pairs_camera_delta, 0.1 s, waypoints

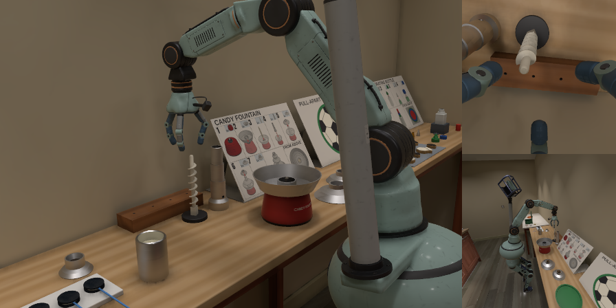R -134 -35 1329, 3 96 28, -92 14 -37, 74, tips 0 -46 147, 39 22 146, -39 23 146. Base. Camera 1369, -3 -96 -27

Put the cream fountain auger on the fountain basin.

position x=-6 y=+14 z=+4 rotation rx=-0.1 ry=-0.3 rz=+0.1 grip=+1 thumb thumb_x=+0 thumb_y=+0 thumb_z=+0 index index_x=+0 index_y=+0 index_z=+0 middle middle_x=+0 middle_y=+0 middle_z=+0 | base forward=+0 left=+0 turn_left=+0.0
